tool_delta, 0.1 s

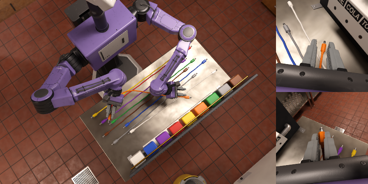R -149 1086 113, -21 57 -79, -97 0 25, 15. L 269 1245 267, 82 57 0, 0 0 -100, 26. Base. Camera 1345, -1 98 21, 100 1 0

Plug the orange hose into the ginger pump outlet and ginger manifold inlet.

R458480532506500497485 L475511527493500505500 B500500500
